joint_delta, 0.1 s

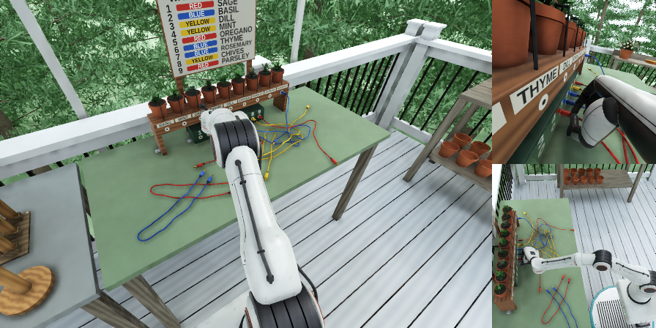R joints 16 58 63 -84 47 120, 858 -369 27, 45 -19 -87, -2 -98 21, 0, tips 23 55 155, 26 76 157, 9 63 92, -14 59 83, -31 58 75. Torso joints 471. Base. Head -33 44. Camera 8 111 721, 61 -39 -69, -54 -84 0

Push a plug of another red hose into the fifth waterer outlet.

R496513474510502480500t503512494i503487493m500500499r500502498l500500499 B500500500
